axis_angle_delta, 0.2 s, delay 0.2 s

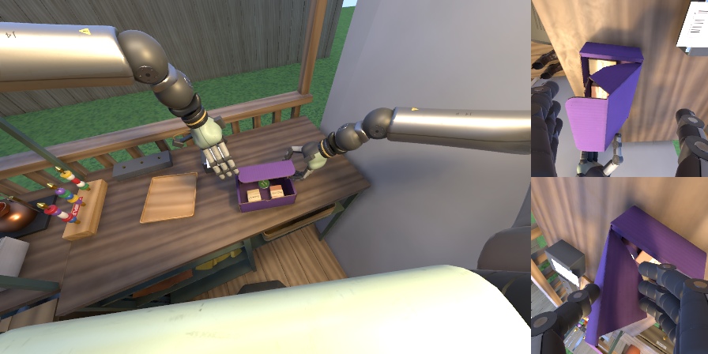R 543 -157 146, 25 59 -77, -74 -40 -54, 43, tips 0 -31 145, 23 29 146, 0 29 147, -23 29 146. L 534 66 247, 6 -30 -95, 99 11 2, 126, tips 0 74 146, 23 -73 147, 0 -74 147, -23 -74 147. Base. Head -7 53. Camera 129 -9 657, 59 -8 -80, -12 -99 0

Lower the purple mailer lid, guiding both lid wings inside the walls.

right position: 0.0 -0.1 0.0; rotation: 0.82 -0.50 -0.26 0.1; gripper: 4.2; thumb: 0.0 0.0 0.0; index: 0.0 0.0 0.0; middle: 0.0 0.0 0.0; ring: 0.0 0.0 0.0
left position: 0.7 -8.2 -1.4; rotation: 0.82 0.56 -0.15 14.1; thumb: 0.0 0.1 0.0; index: 0.0 0.0 0.0; middle: 0.0 0.0 0.0; ring: 0.0 0.0 0.0
base: 0.0 0.0 0.0
head: -0.1 0.1
